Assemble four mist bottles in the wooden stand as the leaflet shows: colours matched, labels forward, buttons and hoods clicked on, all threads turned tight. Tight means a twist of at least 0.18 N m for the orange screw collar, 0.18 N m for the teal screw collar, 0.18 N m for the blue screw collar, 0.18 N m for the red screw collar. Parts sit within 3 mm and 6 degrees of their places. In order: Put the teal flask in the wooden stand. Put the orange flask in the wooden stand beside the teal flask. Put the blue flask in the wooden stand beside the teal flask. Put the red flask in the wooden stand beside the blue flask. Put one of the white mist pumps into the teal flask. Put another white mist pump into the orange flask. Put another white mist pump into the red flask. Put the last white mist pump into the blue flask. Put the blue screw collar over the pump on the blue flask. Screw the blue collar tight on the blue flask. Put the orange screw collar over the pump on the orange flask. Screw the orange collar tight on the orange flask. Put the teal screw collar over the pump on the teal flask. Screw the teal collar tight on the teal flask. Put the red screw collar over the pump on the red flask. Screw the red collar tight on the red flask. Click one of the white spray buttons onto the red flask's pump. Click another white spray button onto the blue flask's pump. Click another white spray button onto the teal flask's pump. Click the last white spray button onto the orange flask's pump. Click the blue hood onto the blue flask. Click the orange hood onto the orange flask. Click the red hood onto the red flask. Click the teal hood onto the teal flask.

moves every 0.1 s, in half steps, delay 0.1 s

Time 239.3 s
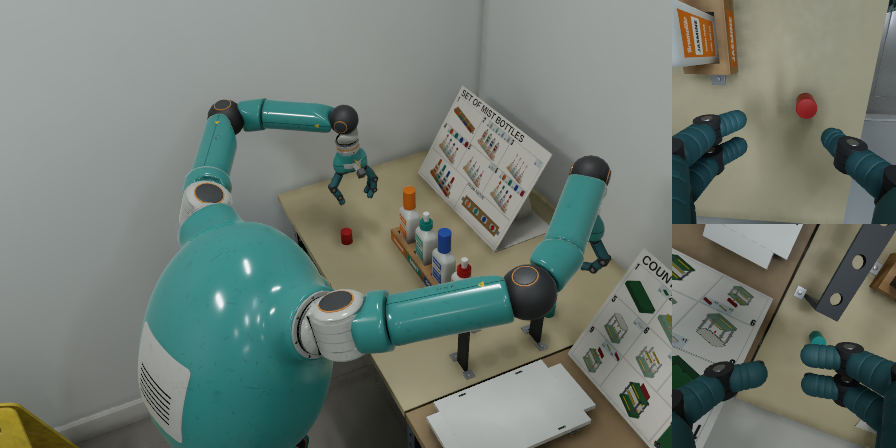C539 R599759524500600500421500562022t500480629i512519631m488519630e559716462 L481788627505600502406505466057t500538646i512463647m488463646e405725637

L466588507
L482572505
L492550501500498500500
L499526498
L500508500
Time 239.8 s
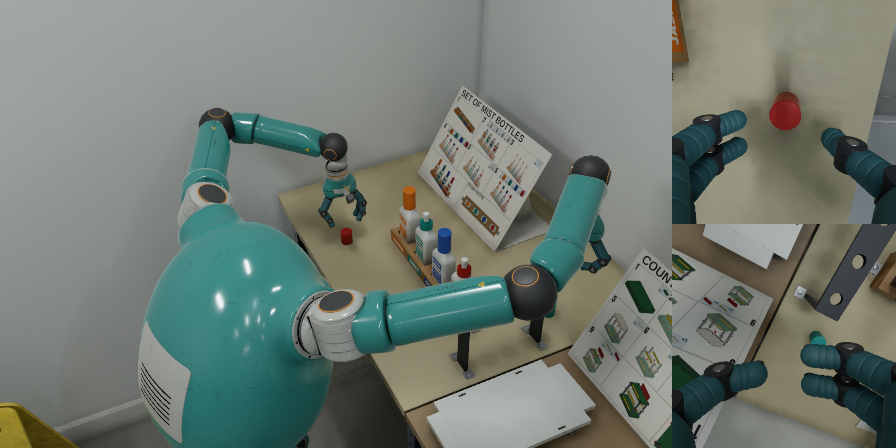C539 R599759524500600500421500562022t500480629i512519631m488519630e559716462 L476804627504600502406505465057t500538646i512463647m488463646e401731637

hold
hold
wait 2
L500518500t500495500i500505500m500505500
L500536500
L500544500t500495500i500506500
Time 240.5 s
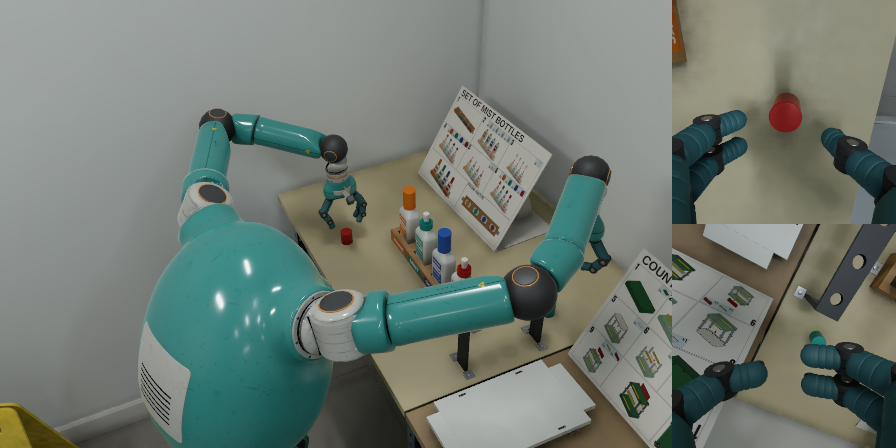C539 R599759524500600500421500562022t500480629i512519631m488519630e559716462 L477806627505600502406505465056t500537646i512464647m488464646e401732637

L500542500t500495500i500506500m500505500
L500534500t500495500i500506500m500505500
L499526498t500495500i500506500m500505500
L500516500t500495500i500506500m500505500
L500510500t500494500i500506500m500505500
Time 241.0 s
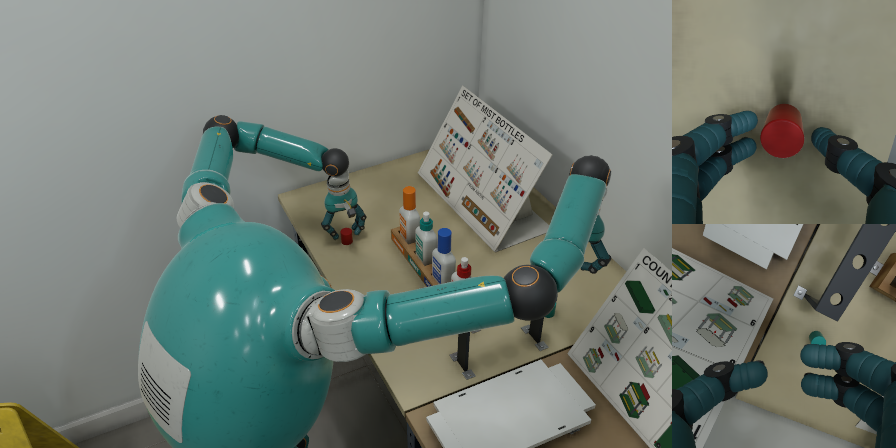C539 R599759524500600500421500562022t500480629i512519631m488519630e559716462 L477816627505600502406505465039t500529646i512473647m488472646e403737637

Lt500495500i500506500m500505500
Lt500495500i500506500m500505500
Lt500495500i500506500m500505500
Lt500497500i500503499m500505500
L500496500t500500499i500501499m500505500
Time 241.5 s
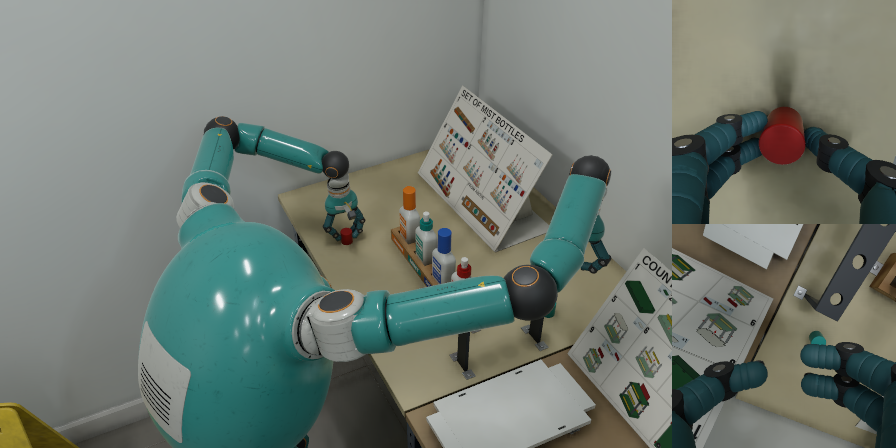C539 R599759524500600500421500562022t500480629i512519631m488519630e559716462 L477817627505600502406505465026t500523646i512480648m488479646e403737637

L500480500t500495498i500505498m500502499
L504460494500496500500t500486495i500511496m500507497
L518444474500484500500t500482494i500514496m500510497
L531436452500474500500m500510497
L541438435500470500500e549480498
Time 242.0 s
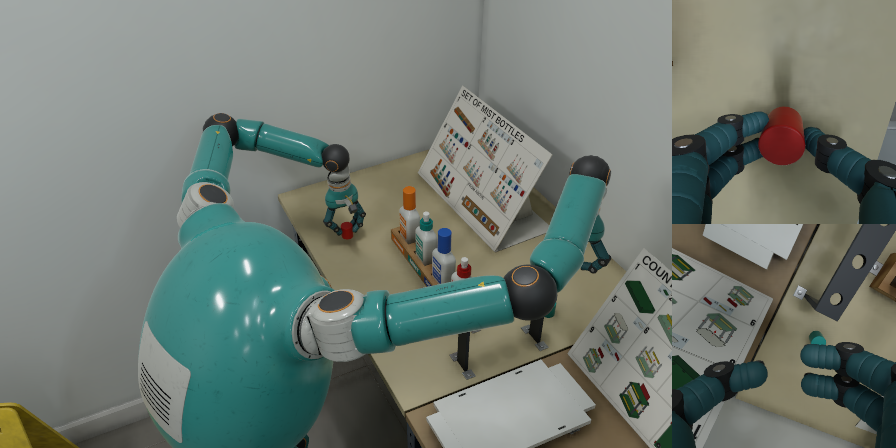C539 R599759524500600500421500562022t500480629i512519631m488519630e559716462 L479807624505600502410505458023t500521645i512481647m488480646e406733637

L548444425500468500500m500511496e565482496
L551450422498468501500i500514495e574488493
L553454421498470501500e581492488
L556452423500470500500e586488479
L558456422500470500500e589486474
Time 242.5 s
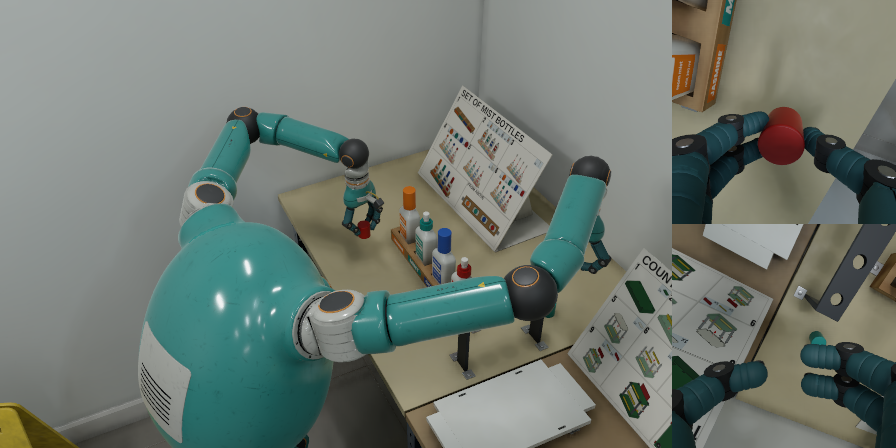C539 R599759524500600500421500562022t500480629i512519631m488519630e559716462 L491794606504600503423505436023t500521645i512481647m488480646e421730636

L561454425500470500500
L562456427498470501500
L565452430499470498500
L566454432500470500500
L568454433500470500500
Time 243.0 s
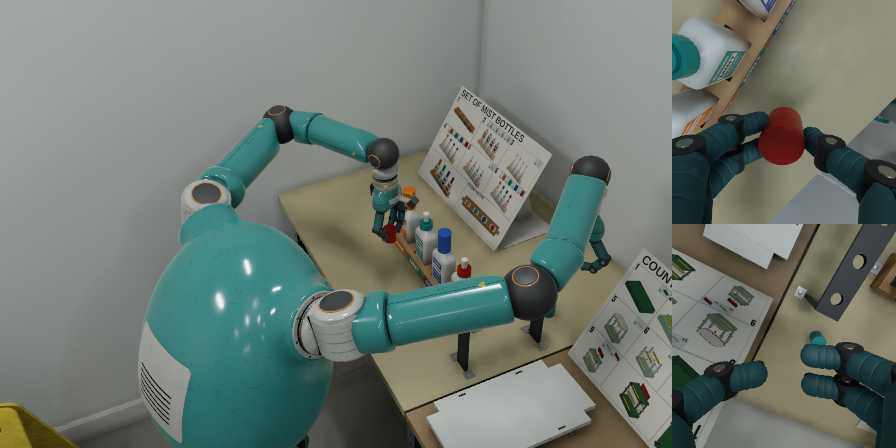C539 R599759524500600500421500562022t500480629i512519631m488519630e559716462 L509780584503600504447505415023t500521645i512481647m488481646e449725624

L571454434499470498500
L574454437499470498500
L576454441500470500500
L576454443500470500500
L577456444502470499500
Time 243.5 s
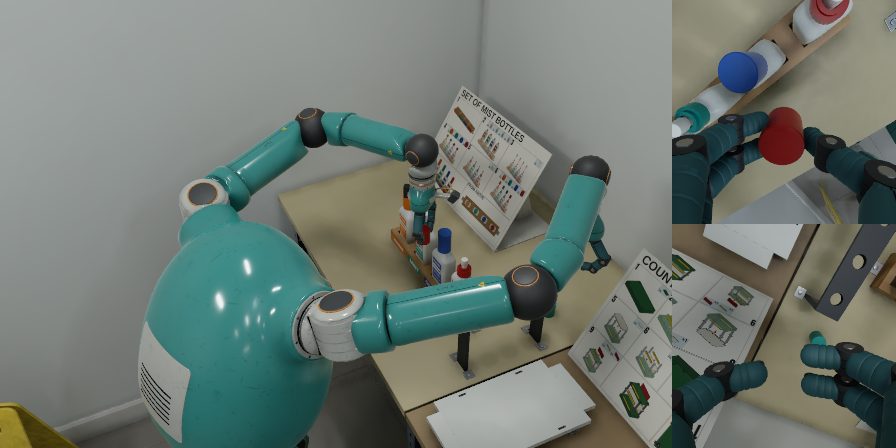C539 R599759524500600500421500562022t500480629i512519631m488519630e559716462 L527769568501600505470505405023t500521645i512481647m488481646e466719608

L574462448501472497500t500483494i500515495m500512496
L567470452499472498500t500481492i500517494m500514495
L551486465499476498500t500479491i500519493m500515494
L534500478501482497500
L518504491t500481492i500516494m500513495
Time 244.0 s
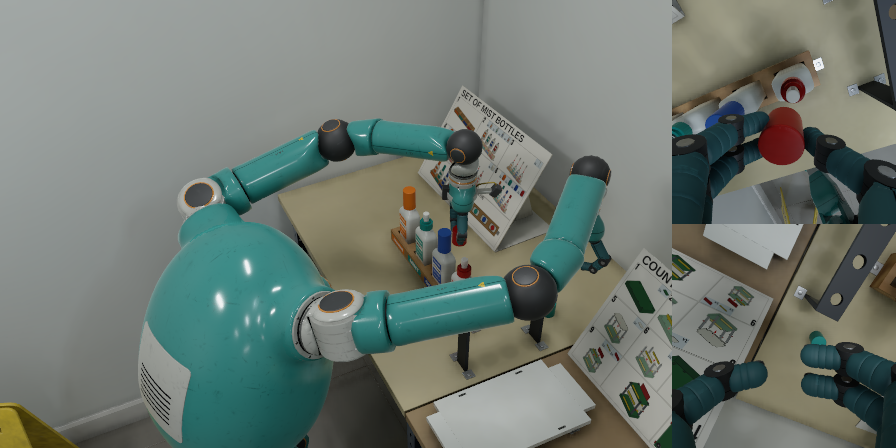C539 R599759524500600500421500562022t500480629i512519631m488519630e559716462 L546761554499600505498505400023t500521645i512481647m488481646e480714582

Lt500485495i500513496m500510497
L500500500
L500500500500498500500
hold
L500500500500500500500
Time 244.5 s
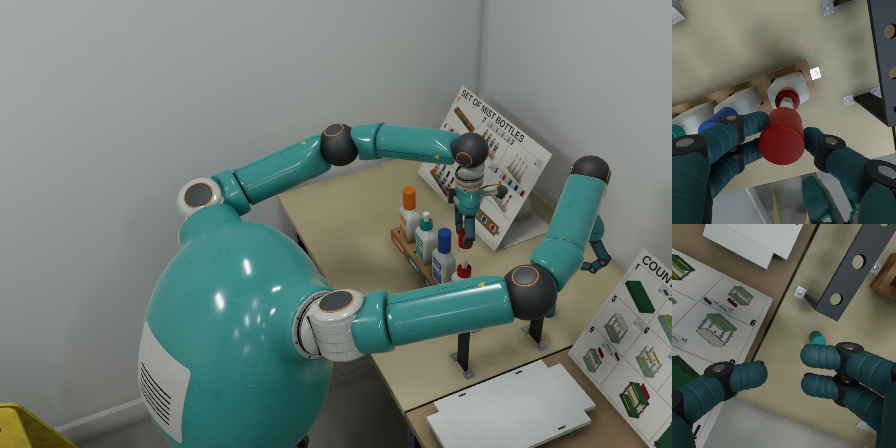C539 R599759524500600500421500562022t500480629i512519631m488519630e559716462 L547761553500600505501505400023t500521645i512481647m488481646e480714581

L500502500
L500518500
L500538500
L500554500
L500558500
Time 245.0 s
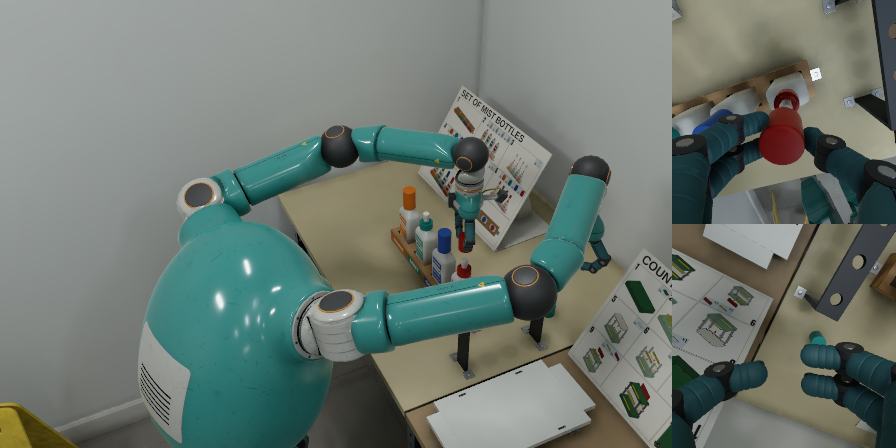C539 R599759524500600500421500562022t500480629i512519631m488519630e559716462 L547765553500600505500505400023t500521645i512481647m488481646e480716582

L500550500
L500536500
L500522500
L500512500500506500500
L500506500500536500500
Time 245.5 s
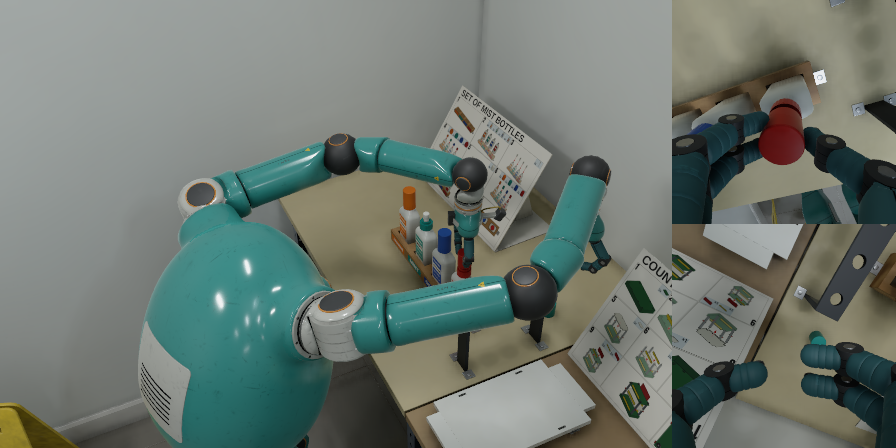C539 R599759524500600500421500562022t500480629i512519631m488519630e559716462 L547777553500600505500505400023t500521645i512481647m488481646e481722584

L498504501500566500500
L498504501500584500500t500484494i500514495m500511496
L498504501500590500500t500482493i500516495m500513496
L498504501500594500500t500480492i500518494m500514495
L498502501500594500500t500479491i500518493m500515494
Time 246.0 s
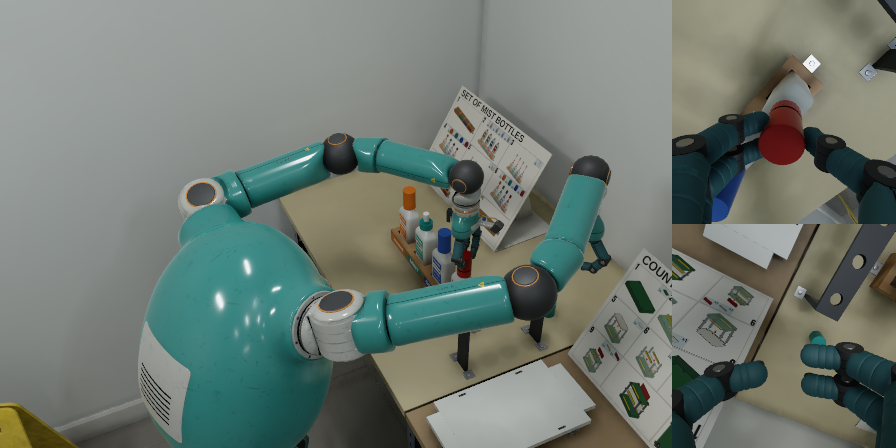C539 R599759524500600500421500562022t500480629i512519631m488519630e559716462 L547778553503600504438505422023t500521645i512481647m488481646e479724587

L498500501500592500500
L498500501500590500500
L500504500500578500500
L501508502500560500500
L500512500500534500500
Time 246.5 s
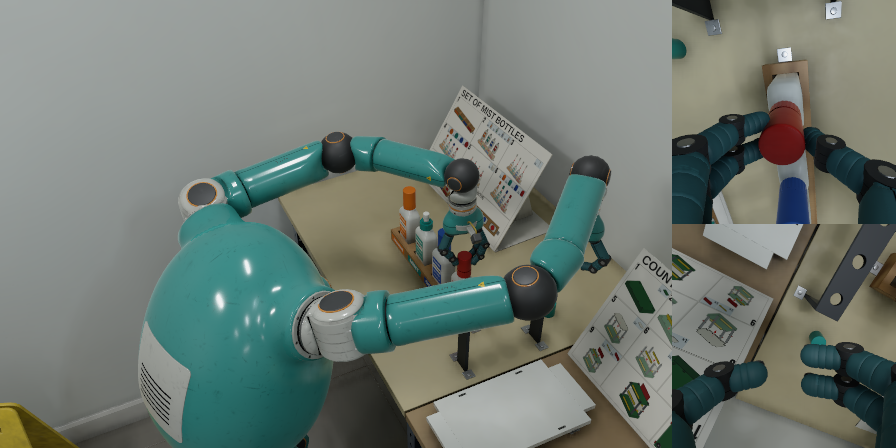C539 R599759524500600500421500562022t500480629i512519631m488519630e559716462 L546778553505600501401505484022t500521645i512481647m488481646e478725590

L500514500
L500518500501502502500
L500522500
L500522500
hold
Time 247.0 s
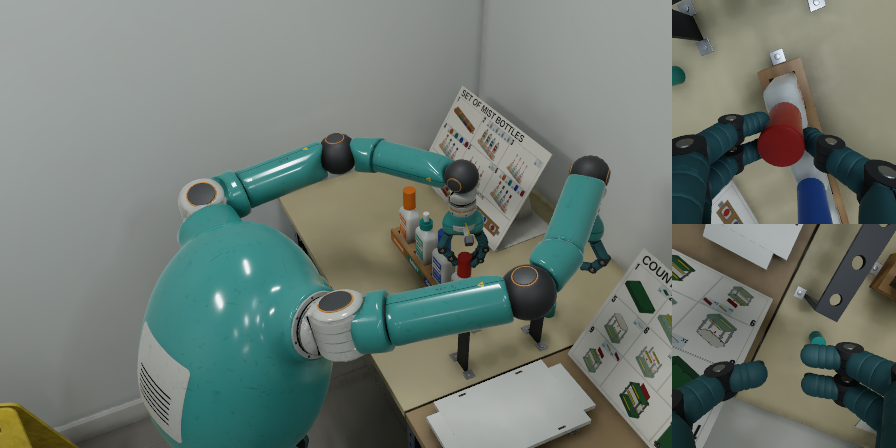C539 R599759524500600500421500562022t500480629i512519631m488519630e559716463 L547779553506600500400506500022t500520645i512481646m488481645e478725590

L500510500
L500500500
L500492500
L500486500
L500486500t500481493i500516495m500513497
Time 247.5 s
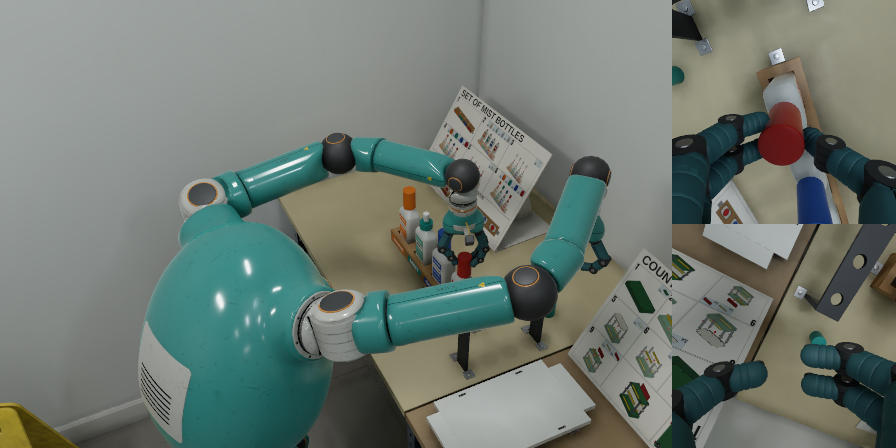C539 R599760524500600500421500562022t500480629i512519631m488519630e559716462 L547778553505600500400505500022t500521645i512481646m488481645e479725590

Lt500485495i500513496m500510498
hold
hold
L500504500500496500500t500486495i500513496m500509497
L500506500500494500500t500489497i500511497m500507498
L501510502t500491497i500509497m500506498
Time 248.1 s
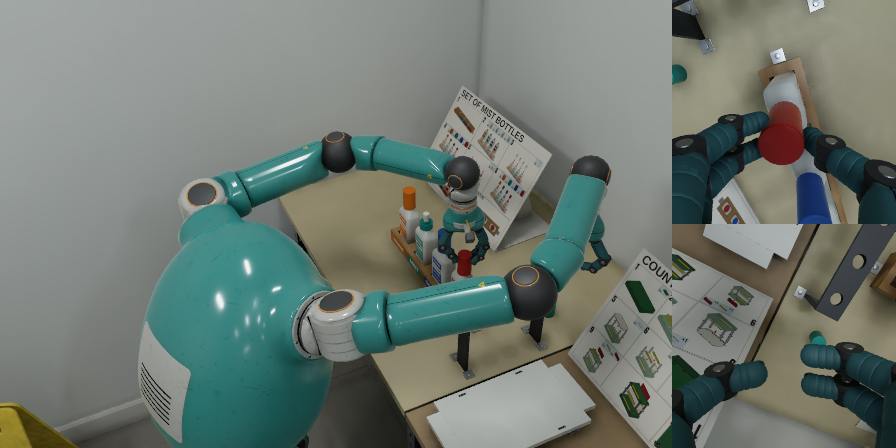C539 R599759524500600500421500562022t500480629i512519631m488519630e559716462 L547777553505600500400505498023t500521645i512481647m488480646e479724590

L501512502t500492498i500508498m500505499
L500510500t500492498i500507498m500504499
Lt500493498
L500504500
hold
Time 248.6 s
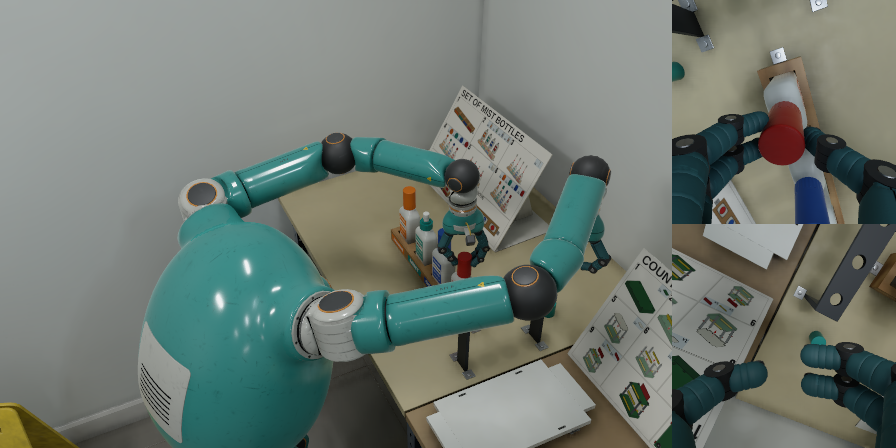C539 R599759524500600500421500562022t500480629i512519631m488519630e559716462 L547779553505600500400505497024t500522646i512481647m488480646e478725590

Rt500500501m500500501 Lt500492498
Rt500494507i500506506m500506506
Rt500479515i500523515m500523515
Rt500458517i500542517m500542517
Rt500454510i500547510m500547510
Rt500468503i500534502
Rt500481498i500518498m500517498
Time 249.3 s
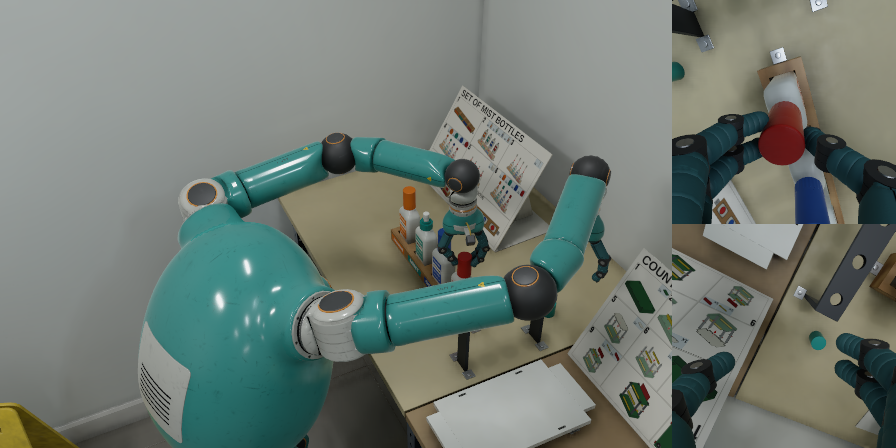C539 R599759524500600500421500562096t500444648i512556649m488557649e559716462 L547779553505600500400505497024t500522646i512481647m488480646e479725590

Rt500492498
hold
R501502502500502500500t500503500i500496500m500497500 Lt500494498i500506499m500504499
R499512515500512500500t500512500i500488500m500489500 Lt500498500i500502500m500501500
R499526530501524502500m500489500 L500504500500502500500t500501500i500499500m500499500
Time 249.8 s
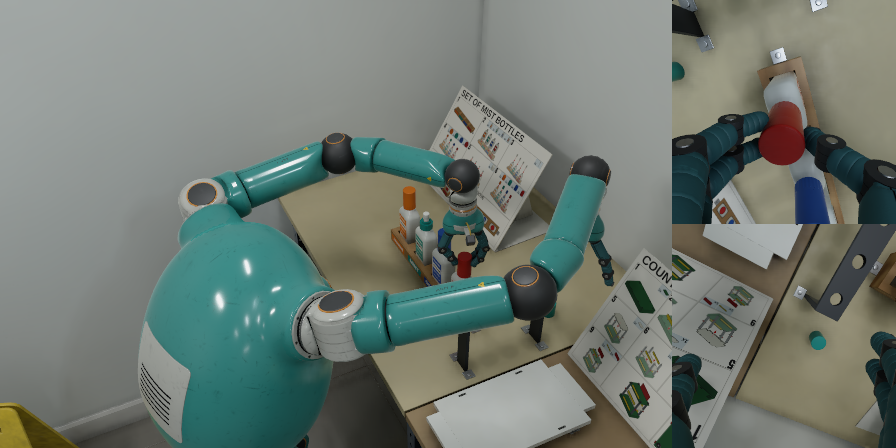C539 R599759524500600500422500562126t500426646i512573647m488573647e559716463 L547779553505600500400505497024t500522646i512480647m488480646e479725590

R499548548503534501500t500510499i500490499m500490499 L500500500t500502500i500498500m500498500
R498568561503540501500t500507499i500490499m500490499 L500494500t500503500i500497500m500496500
R497578565503542503500t500506500i500489500m500490500 L500476500t500504500i500496500m500496500
R497580563503542503500t500505500i500488500m500489500 L499458503t500509500i500489499m500490500
R496584557504544500500t500506500i500488500m500488500 L488450509500496500500i500491499m500492500
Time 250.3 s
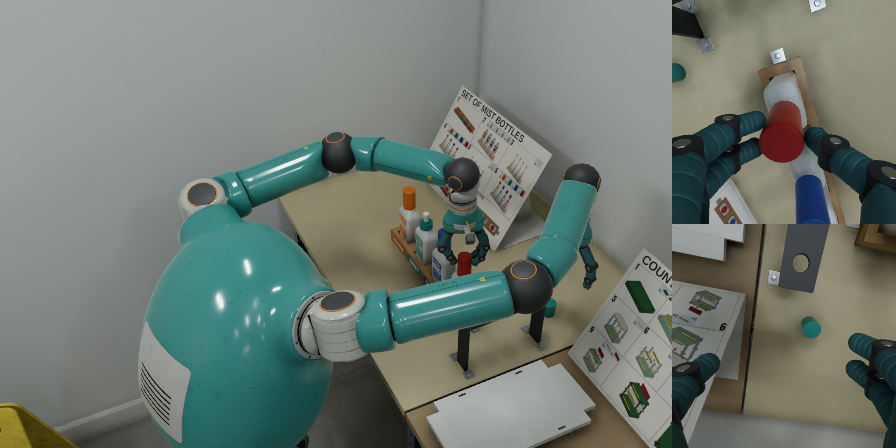C539 R599776539498600502449498586095t500442646i512554647m488554647e560725476 L547775553505600500400505498032t500526646i512477647m488476647e478722590

R497588548504544500500t500507500i500488500m500489500e497538537 L477450518500492500500
R497588537504540500500t500508500i500489500m500488500e496536529 L452458536499490503500
R497582527504536499500t500508500i500495500m500495500 L430468551499486503500
R499564515502528499500t500509500i500495500m500495500 L418478560499486503500
R498542507503518501500t500509500m500497500 L414486561499486503500
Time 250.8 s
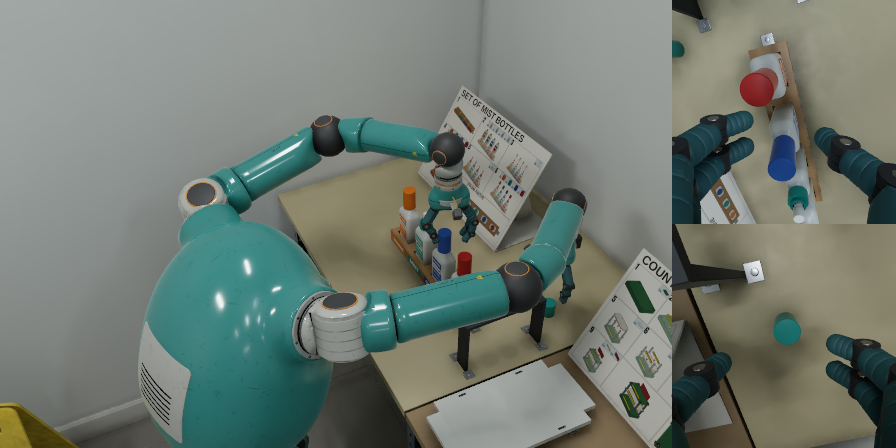C539 R598798550499600505483495599071t500452646i512540647m488540647e559736484 L535764562505600500401505489047t500533646i512468646m488469647e468717605

R500520500t500499500i500499500m500499500 L412490562499486503500
R500506500500502500500t500501500i500496500m500495500 L413492564500486504500
R500500500t500503500i500499500m500499500 L415494563500486504500
L415494563499488503500
Rt500505500 L415492563499488503500e413492551
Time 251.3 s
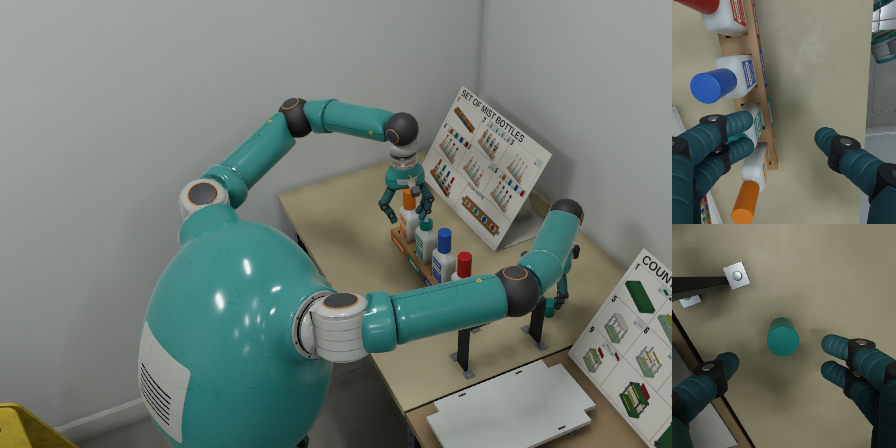C539 R598802550499600505489495599061t500458646i512536647m488536647e559737484 L511762579503600500403503476047t500533646i512468646m488469647e447717623

Rt500502500i500499500m500499500 L414492561500486504500e410488544
Rt500502500i500501500m500501500 L414492561500486504500
Rm500501500 L415494563499486503500
Ri500501500m500501500 L415494563499486503500
L415496563500488504500
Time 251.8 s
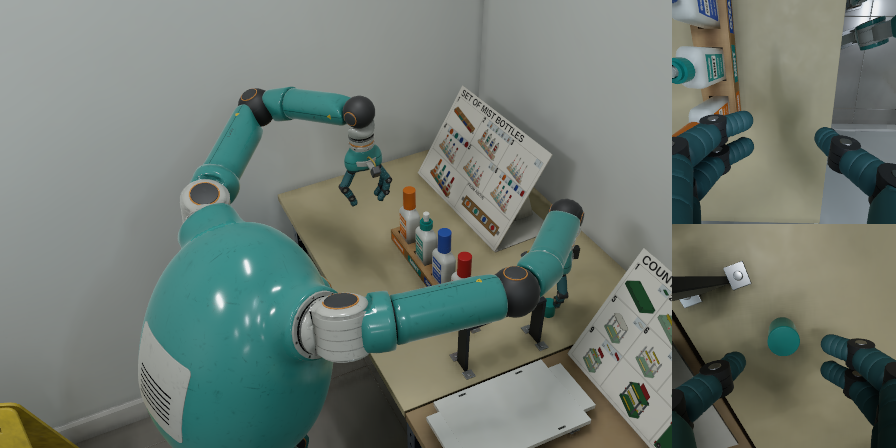C539 R598802550499600505489495599058t500462646i512537647m488537647e559737484 L488760597502600500407502464047t500533646i512468646m488469647e421716634

L420500559499488503500
L428504552501488502500
L448510537501490502500e433492498
L468514523501492502500
L485510512
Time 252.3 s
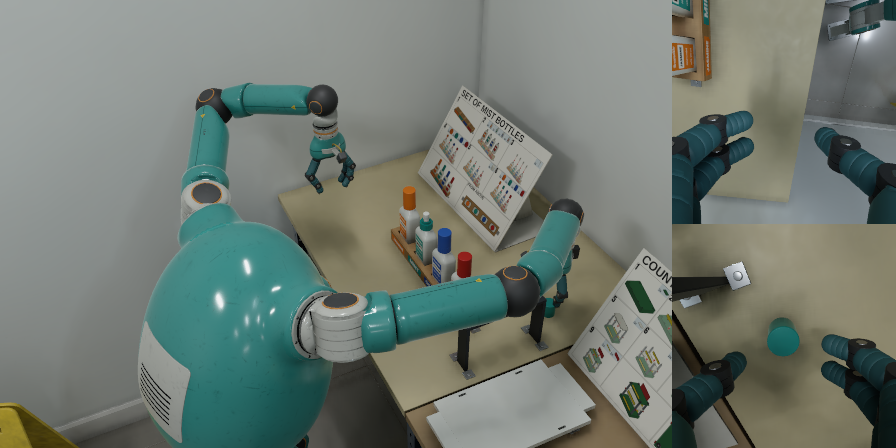C539 R598802550499600505489495599058t500462646i512537647m488537647e559737484 L470761610500600500411500454047t500533646i512468646m488469647e400715635

hold
hold
hold
R500518500t500505500i500495500m500495500
R500538500
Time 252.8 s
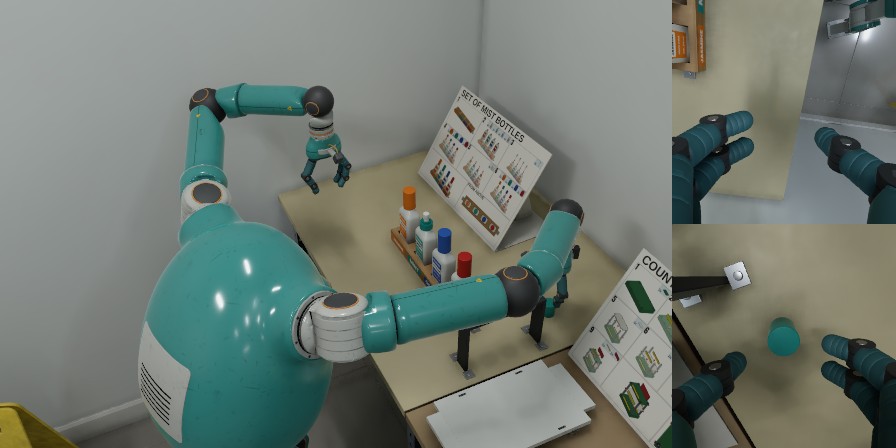C539 R598803550499600505489495599057t500462646i512536647m488537647e559738484 L469761611500600500411500454047t500533646i512468646m488469647e399715635

R500546500t500506500i500495500m500495500
R501540502t500506500i500495500m500495500
R500534500t500506500i500495500m500495500
R500526500t500506500i500495500m500495500
R500516500t500506500i500495500m500495500
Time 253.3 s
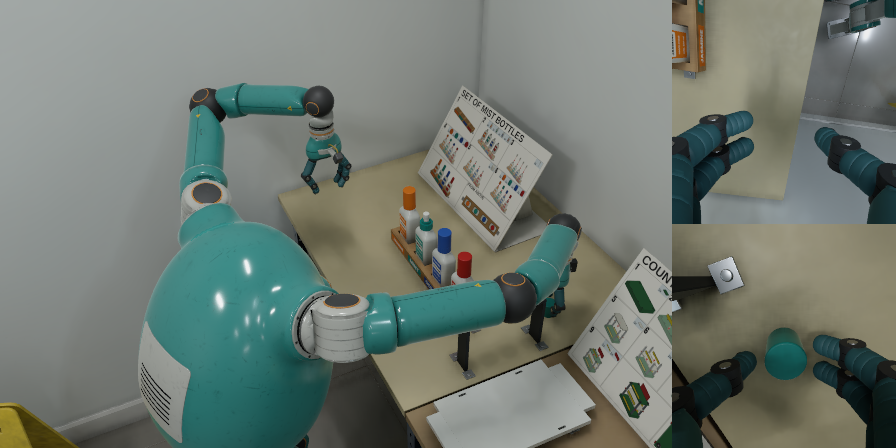C539 R598814550499600505489495599041t500471646i512529647m488529647e558743486 L469761611500600500411500454047t500533646i512468646m488469647e399715635

R500510500t500506500i500495500m500494500
Rt500506500i500495500m500494500
Rt500506500i500495500m500494500
Rt500506500i500495500m500494500
Rt500501500i500495500m500499500
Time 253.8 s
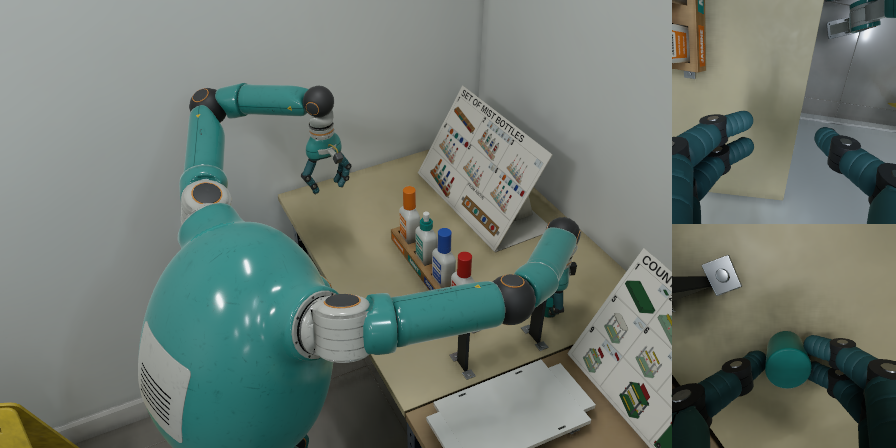C539 R598815550499600505489495599027t500479646i512522647m488523647e558744486 L469761611500600500411500454047t500533646i512468646m488469647e399715635

R500496500t500505498i500497499m500496499
R498478501t500513495i500492497m500490497
R495454504t500521491i500487495m500485495
R478430515t500517493i500489496m500487495e505458492
R457420527t500516494e503452497
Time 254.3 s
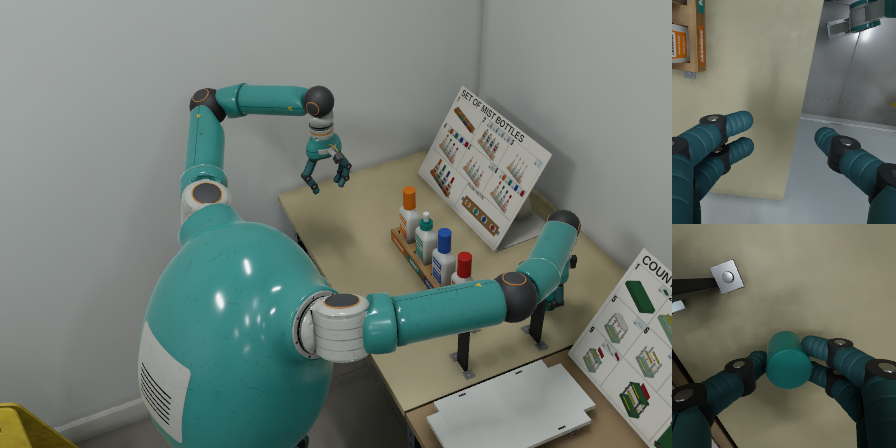C539 R596806552499600505489495599023t500481645i512521646m488522647e559739484 L469762611500600500411500454047t500533646i512468646m488469647e399715635

R441422540500500500500i500488496e500456504
R431430548m500487496e495464515
R423442551e492470524
R420444554e490472530
R417450556e486472536 L500500500
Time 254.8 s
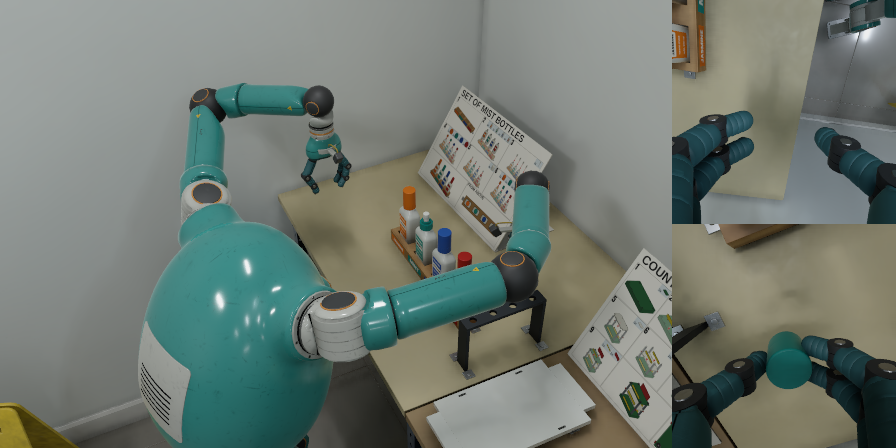C539 R578787564500600505489495599023t500481645i512521646m488522646e557729489 L469762611500600500411500454047t500533646i512468646m488469647e399715635

R417452556
R417450556
R417454556501500502500
R418452555
R418450555
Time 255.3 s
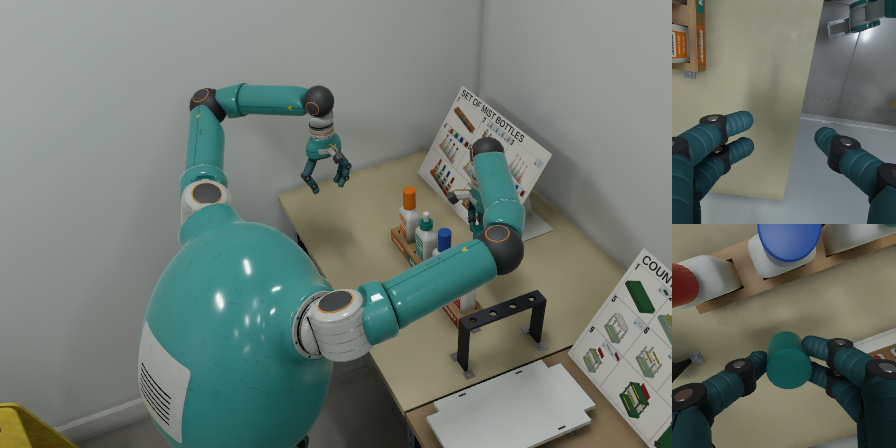C539 R555774579500600505489495599023t500481645i512521646m488522646e552723501 L469761611500600500411500454047t500533646i512468646m488469647e399715635

R418450555e462468558
R420454554
R427458550
R434462545
R447468535
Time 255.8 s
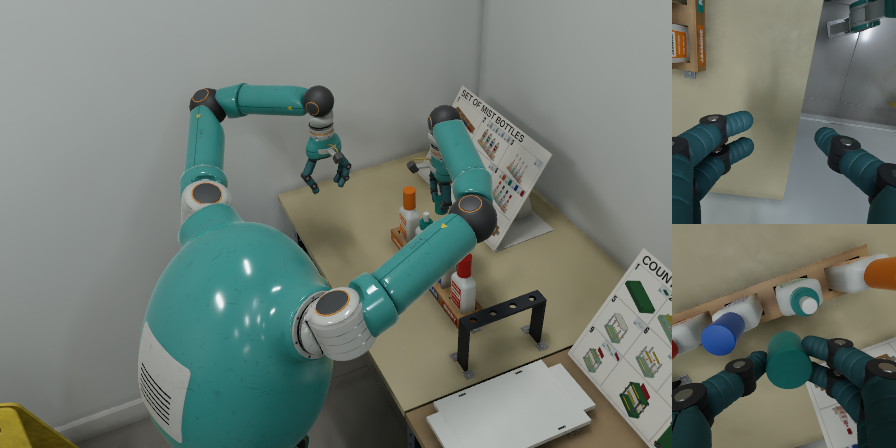C539 R534762593499600505489495599023t500481645i512521646m488522646e541716516 L469761611500600500411500454047t500533646i512468646m488469647e399715635

R459476527
R478488515
hold
hold
R502500499
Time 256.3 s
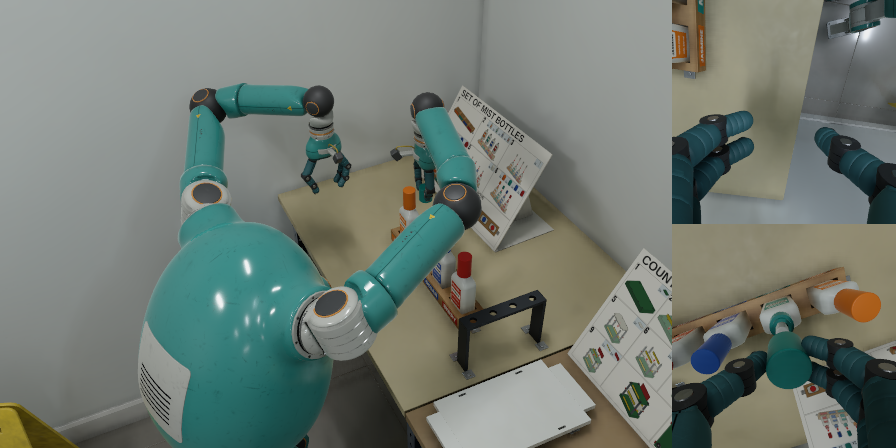C539 R529759597499600505489495599023t500481645i512521646m488522646e537714520 L469761611500600500411500454047t500533646i512468646m488469647e399715635

hold
hold
R500518500
R500538500
R500554500
R500556500e509522496
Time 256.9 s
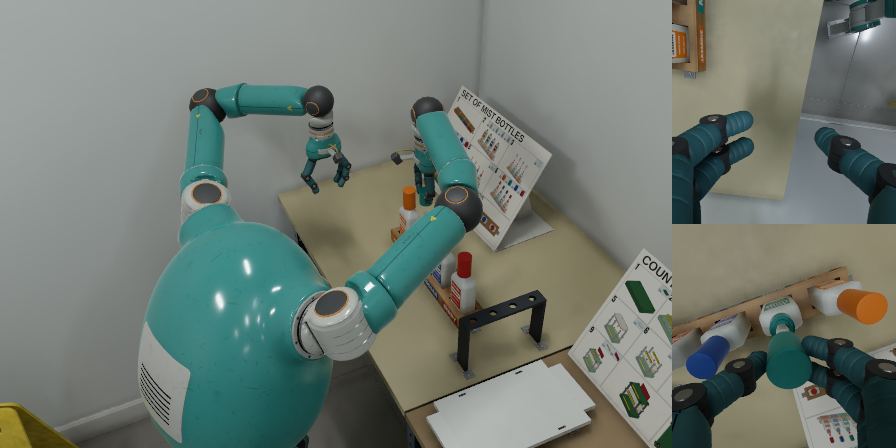C539 R529764597499600505489495599023t500481645i512521646m488522646e538718520 L469761611500600500411500454047t500533646i512468646m488469647e399715635

R499550498
R499536498
R500522500
R500510500500506500500
R498506501500534500500
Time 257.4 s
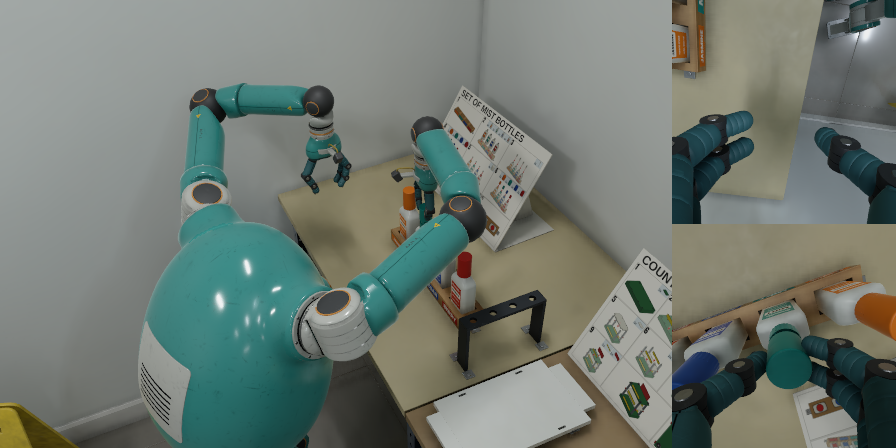C539 R529774597500600505489495599023t500481645i512521646m488522646e539722519 L469761611500600500411500454047t500533646i512468646m488469647e399715635

R498506501500566500500
R498504501500586500500e495492504
R497502503500592500500t500517493i500486495m500485495
R497502503501592502500t500519492i500485495m500484495
R497502503501592502500t500521491i500483494m500482494
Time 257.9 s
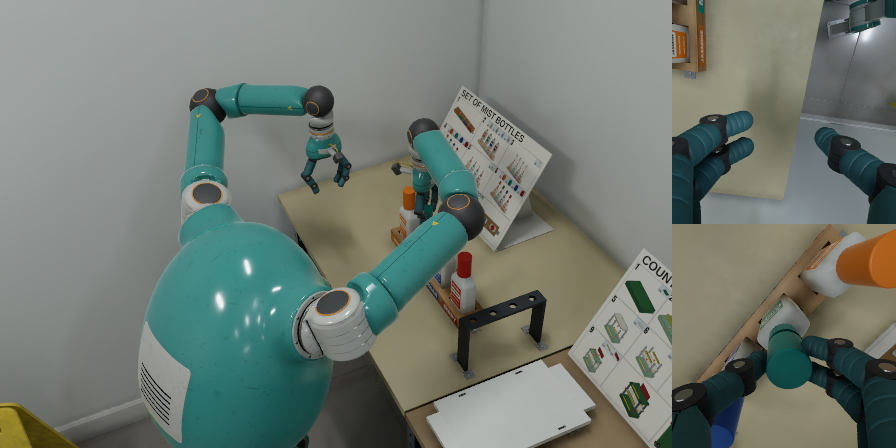C539 R529776597503600504554495584023t500481645i512521646m488521646e538721521 L469761611500600500411500454047t500533646i512468646m488469647e399715635

R499502503500594500500e488490509
R499502503500592500500
R499504503500578500500
R501508502500560500500
R501510502500534500500
